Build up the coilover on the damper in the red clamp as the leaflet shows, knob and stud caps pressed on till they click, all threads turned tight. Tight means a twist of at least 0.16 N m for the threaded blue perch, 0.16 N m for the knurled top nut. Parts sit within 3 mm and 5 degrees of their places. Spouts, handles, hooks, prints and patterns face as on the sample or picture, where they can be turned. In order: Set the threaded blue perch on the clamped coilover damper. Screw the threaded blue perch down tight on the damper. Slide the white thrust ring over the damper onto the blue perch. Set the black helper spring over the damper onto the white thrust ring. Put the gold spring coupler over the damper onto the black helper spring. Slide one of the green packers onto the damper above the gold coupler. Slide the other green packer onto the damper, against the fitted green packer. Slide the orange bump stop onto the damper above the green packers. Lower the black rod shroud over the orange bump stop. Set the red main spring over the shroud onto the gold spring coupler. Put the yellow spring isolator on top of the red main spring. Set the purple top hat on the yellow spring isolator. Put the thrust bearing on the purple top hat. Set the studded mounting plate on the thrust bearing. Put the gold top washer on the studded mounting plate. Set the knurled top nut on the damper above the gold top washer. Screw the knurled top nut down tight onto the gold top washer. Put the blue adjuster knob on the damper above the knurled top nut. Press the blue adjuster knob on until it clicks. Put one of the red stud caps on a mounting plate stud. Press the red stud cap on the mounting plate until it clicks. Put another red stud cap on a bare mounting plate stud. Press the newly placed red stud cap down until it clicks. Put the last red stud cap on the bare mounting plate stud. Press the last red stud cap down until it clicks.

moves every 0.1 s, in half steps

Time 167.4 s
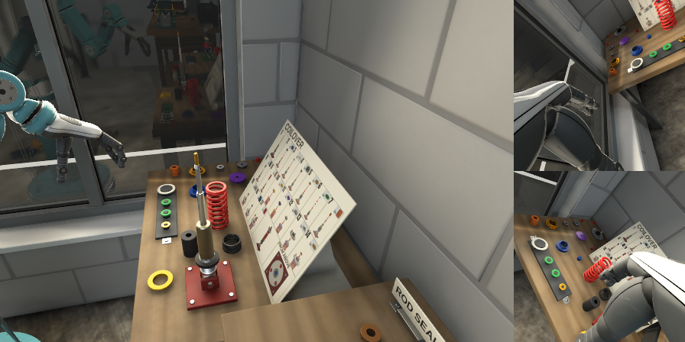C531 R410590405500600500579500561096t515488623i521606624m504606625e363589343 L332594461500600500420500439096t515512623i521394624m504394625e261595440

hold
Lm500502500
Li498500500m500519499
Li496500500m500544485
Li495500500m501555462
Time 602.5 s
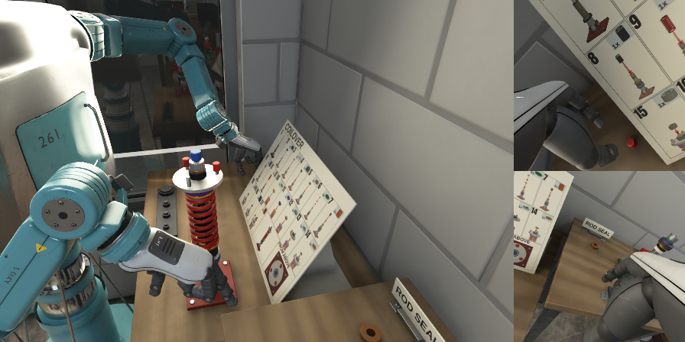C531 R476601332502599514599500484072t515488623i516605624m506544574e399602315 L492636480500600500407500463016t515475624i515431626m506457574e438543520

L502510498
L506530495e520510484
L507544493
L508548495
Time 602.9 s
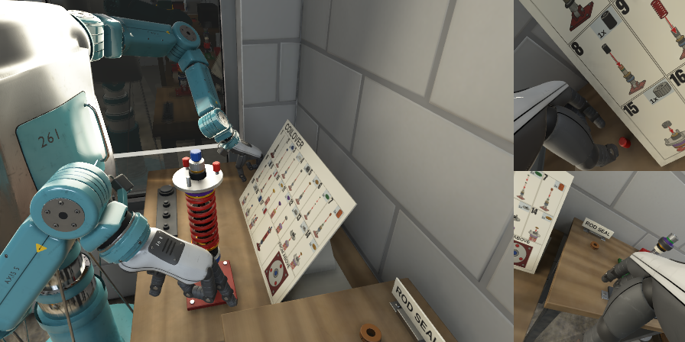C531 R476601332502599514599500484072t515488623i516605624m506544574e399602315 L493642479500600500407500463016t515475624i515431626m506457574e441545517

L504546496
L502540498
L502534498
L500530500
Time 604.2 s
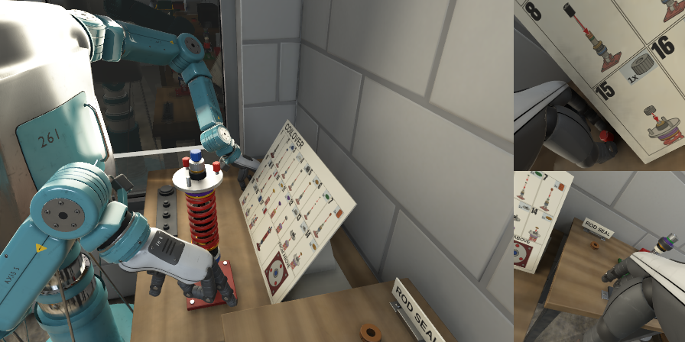C531 R476601332502599514599500484072t515488623i516605624m506544574e399602315 L494653478500600500407500463009t515471624i515436626m506457574e444552512

Lt500497500i501505500
Lt500497501i501505500
Li500505500
Lt500496500i500505500
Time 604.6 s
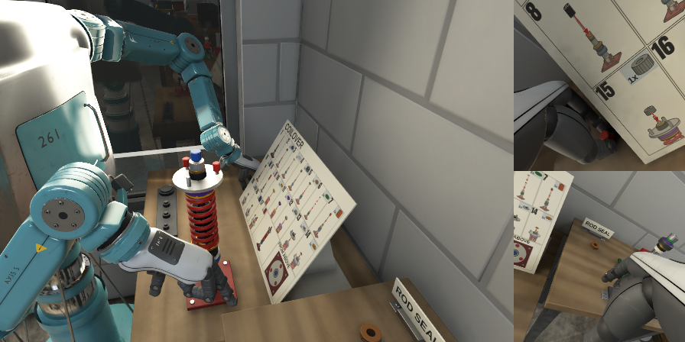C531 R476601332502599514599500484072t515488623i516605624m506544574e399602315 L494652478500600500407500463004t515468625i516442626m506457574e444552512

Li500505500
Lt500494498i501506498m500500499
Lt501489497i502510496m500500497
Lt501486496i502514494
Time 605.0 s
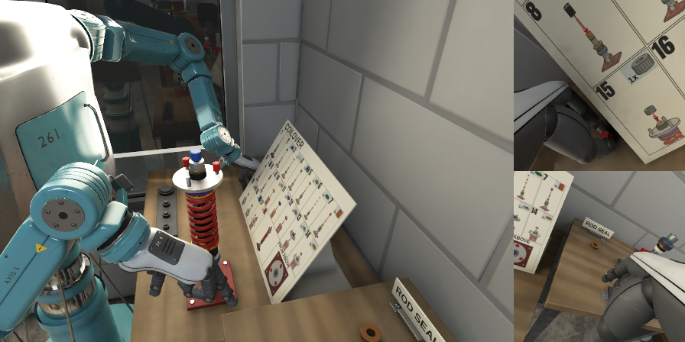C531 R476601332502599514599500484072t515488623i516605624m506544574e399602315 L494653478500600500407500463002t515467624i516443626m506457573e444552512

Lm500500497
Lt502485495m500500497
Li502513495m500500497
Lm500500497
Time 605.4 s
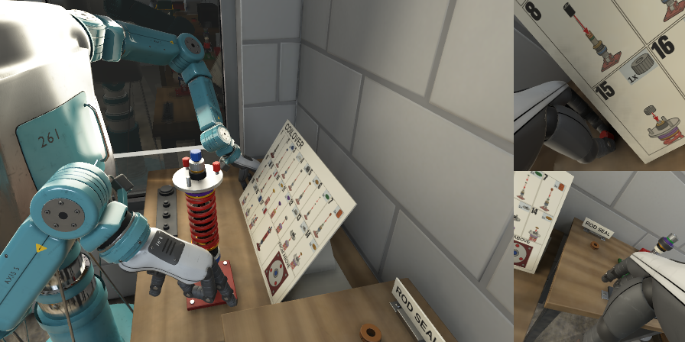C531 R476601332502599514599500484072t515488623i516605624m506544574e399602315 L494653478500600500407500463002t515466624i516443626m506456569e444552512

hold
Lt502486496i503514495m500500497
L500496500
L500478500m500500497
L500456500e494472515
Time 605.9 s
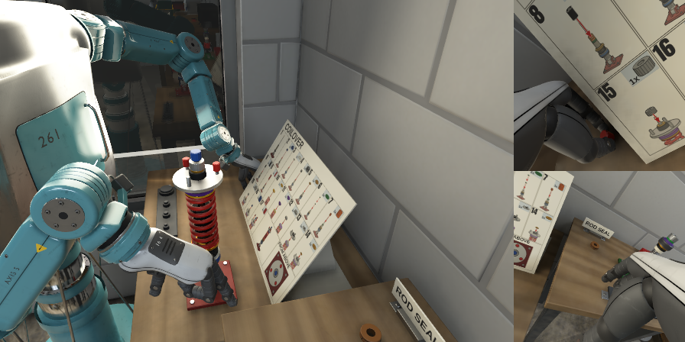C531 R476601332502599514599500484072t515488623i516605624m506544574e399602315 L494651478500600500407500463002t515466624i518443626m506456566e443551513

L500440500m500499498e490464519
L500432500e484462522
L500426496500504500500e479462525
L501420492500506500500
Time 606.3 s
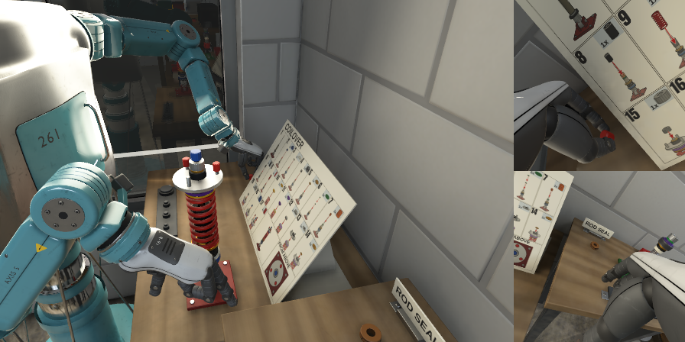C531 R476601332502599514599500484072t515488623i516605624m506544574e399601315 L494637478500600500407500464002t515466624i518443626m506455564e440543518

L501410488500510500500
L500398482500514500500
L500392478500514500500
L499390474500516500500e476464515
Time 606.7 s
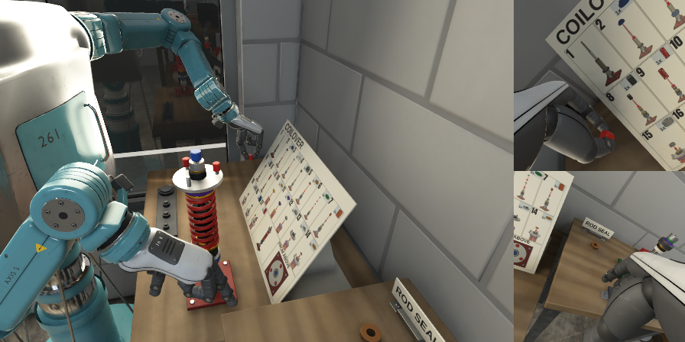C531 R476601332502599514599500484072t515488623i516605624m506544574e399602315 L494616474501600500404500472002t515466624i518443626m506455564e433536523

L500394466500520502500e485464510
L499400456500522502500e496468502
L500408444500524500500t504486496m500500499e509468495
L500414432500528500500
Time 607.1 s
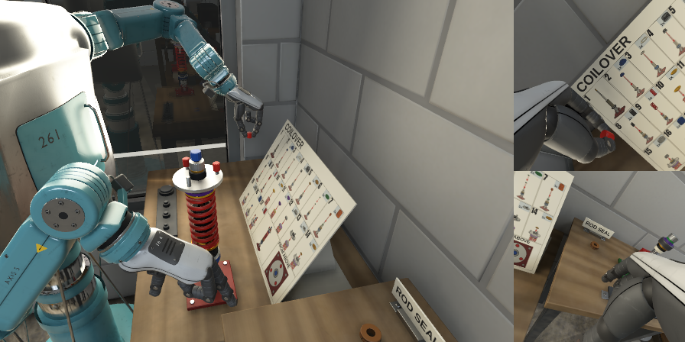C531 R476601332502599514599500484072t515488623i516605624m506544574e399602315 L494594465500600500401500488002t515466624i518443626m506455563e432528524

L501424419500532500500
L502432411500534500500
L502438407500534500500
L501442405500536500500
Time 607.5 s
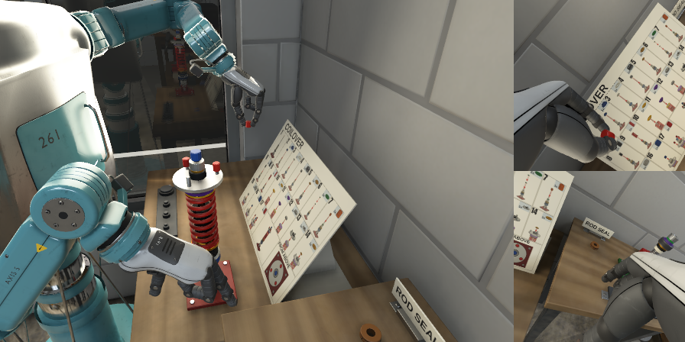C531 R476601332502599514599500484072t515488623i516605624m506544574e399602315 L494579447500600500401500512002t517466625i518443626m506455563e441521518

L499444403500536500500
L499444401498534500500e546458446
L495448400498532500500e545456439
L487454399500530500500e543462439
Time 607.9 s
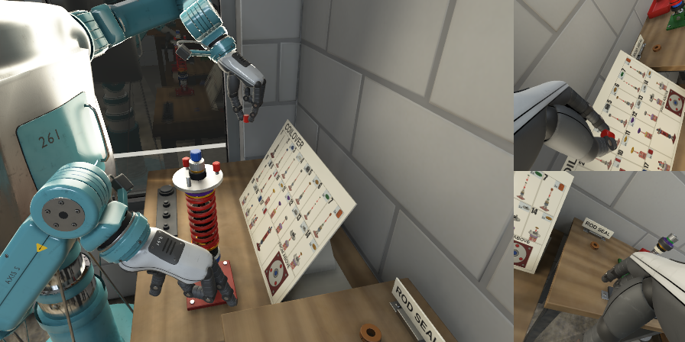C531 R476601332502599513599500484072t515488623i516605624m506544574e399602315 L493568426500600500407500536002t517466625i518443626m506455563e451513506

L478464398500526500500e543466431
L470472397498520500500
L460482398498514500500
L453490401500510500500
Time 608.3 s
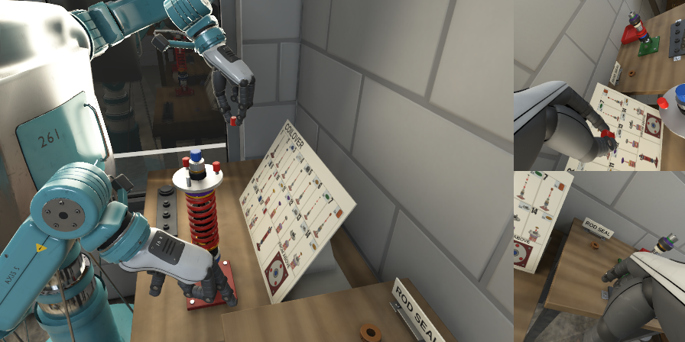C531 R476601332502599513599500484072t515488623i516605624m506544574e399602315 L487561405500600500414500550002t517466625i518443626m506455563e460507490

L447498401e529472404
L443502404498502500500
L443504408
L448506415
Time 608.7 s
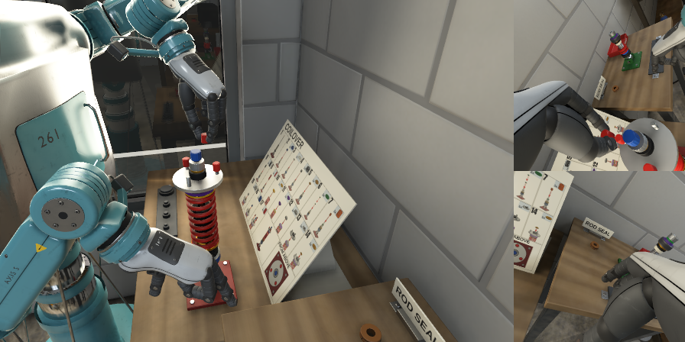C531 R476601332502599513599500484072t515488623i516605624m506544574e399601315 L475561384500600500415500553002t517466625i518443626m506455563e465502470

L461518436
L476534462
L490542485e507516475
L498538496e505512487
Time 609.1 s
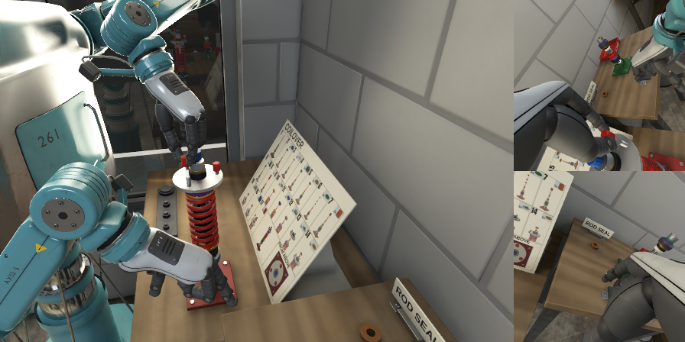C531 R476601332502599514599500484072t515488623i516605624m506544574e399601315 L469567375500600500415500552002t517466625i518443626m506455563e467504458

L500524500
hold
hold
hold
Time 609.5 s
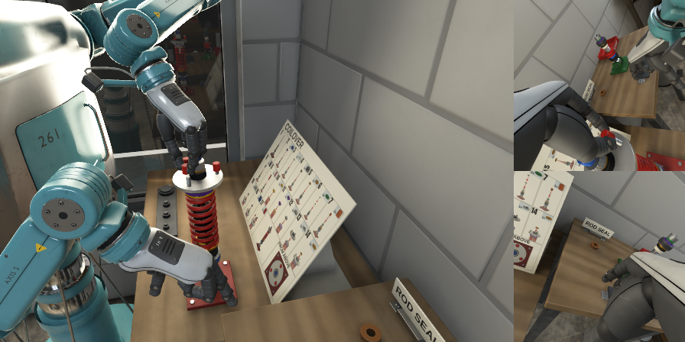C531 R476601332502599514599500484072t515488623i516605624m506544574e399601315 L469570375500600500415500553002t517466625i518443626m506455563e467505457

L500504502
L502510502
L502516502
L502516500
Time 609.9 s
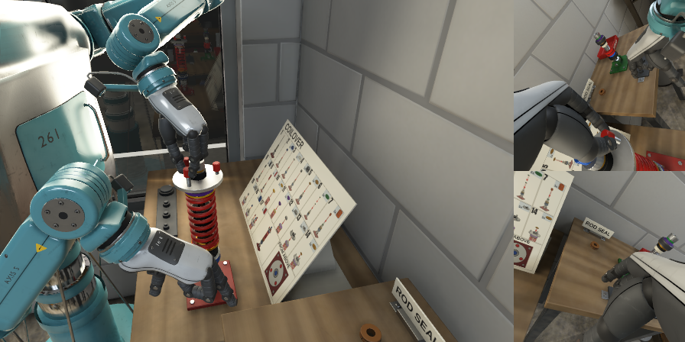C531 R476601332502599514599500484072t515488623i516605624m506544574e399601315 L469573375500600500415500552002t517466625i518443626m506455563e468506457

L500516500
L500514500
L500510500
hold
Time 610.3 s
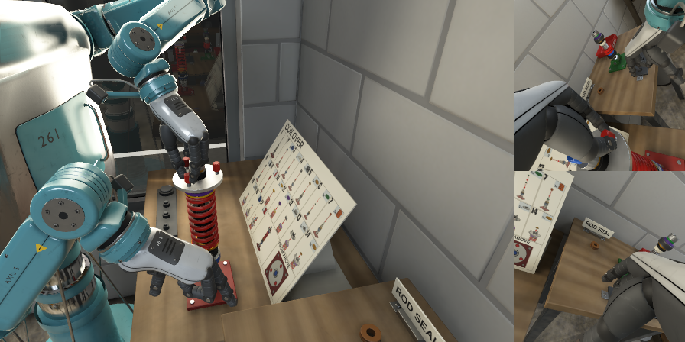C531 R476601332502599514599500484072t515488623i516605624m506544574e399601315 L469575375500600500415500553002t517466625i518443626m506455563e468508457

hold
hold
Lt501493498i500507498
Lt500501500i500501500
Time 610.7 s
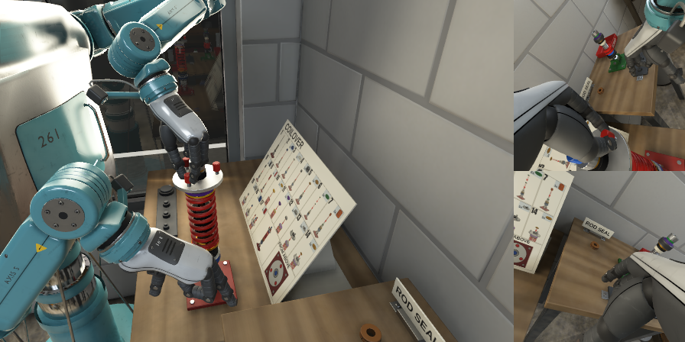C531 R476601332502599514599500484072t515488623i516605624m506544574e399601315 L469575375500600500415500553003t517466625i517442626m506455563e468508457

Li500499500
Lt500502500i500499500
Lt500502500i500498500
Lt500502500i500498500
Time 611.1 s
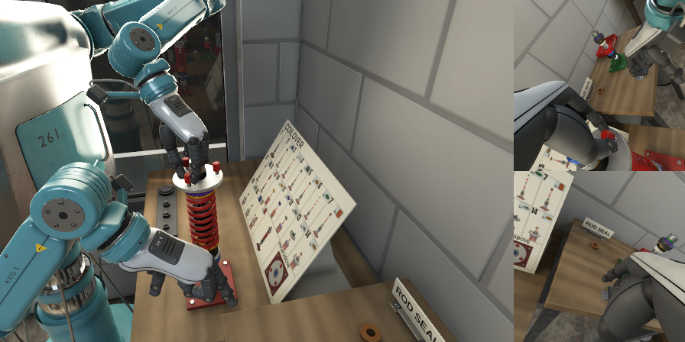C531 R476601332502599514599500484072t515488623i516605624m506544574e399601315 L469575375500600500415500553007t517469625i517441626m506455563e468508457

Lt499505500i499493499m500501504
Lt499503500i498494499
Lt499501500m500502505
Li499499500m500500506
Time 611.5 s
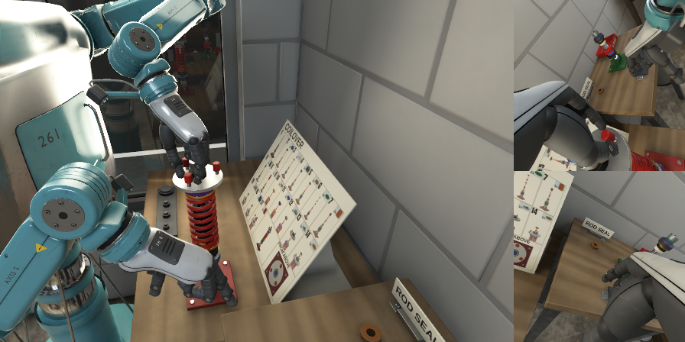C531 R476601332502599514599500484072t515488623i516605624m506544574e399601315 L469575375500600500415500553012t516472625i516434625m506457568e468508457

L500496500m500500505
L500486500m500499504
L500480500
L500480498m500500502
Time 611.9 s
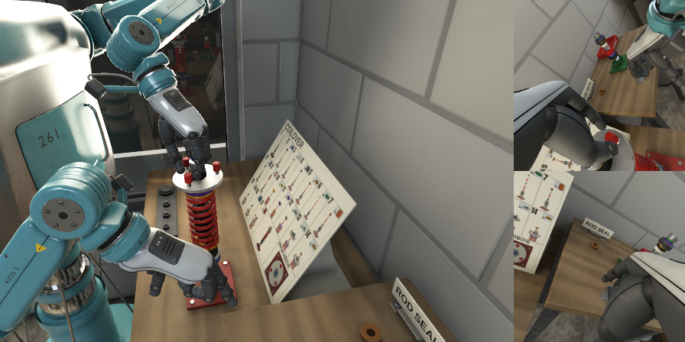C531 R476601332502599514599500484072t515488623i516605624m506544574e399601315 L469572375500600500415500553012t516472625i516435626m506456572e468507457

L500486498m500500502
hold
L500498500
Lt500496500i500503500
Lt500494500i500505500
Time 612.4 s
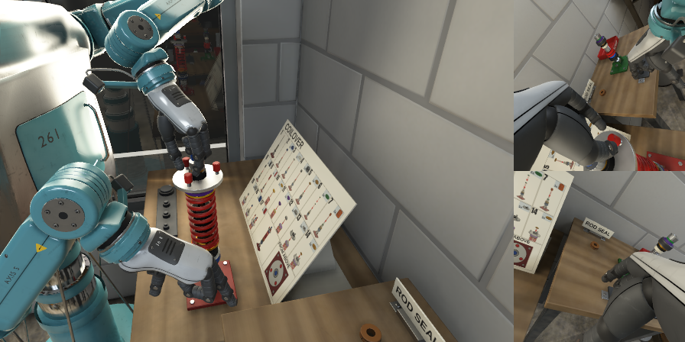C531 R476601332502599514599500484072t515488623i516605624m506544574e399601315 L469571375500600500415500553010t516471625i516435626m506457574e468506457

Lt500494500i500506500
Lt499494500i500506500
Lt500494500i501506500
Lt500494500i501506500
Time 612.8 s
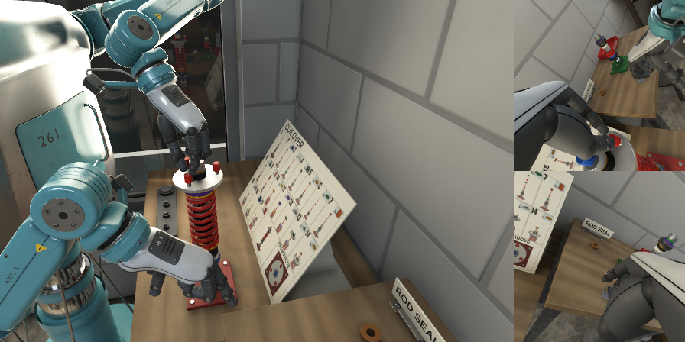C531 R476601332502599514599500484072t515488623i516605624m506544574e399601315 L469571375500600500415500553000t515464625i516442626m506457574e468506457

Lt500494500i501506500
Lt500497499i500504499
Lt500492497i501508497m500500499
Lt501488495i502512495m500500497
Lt500495499i501505499
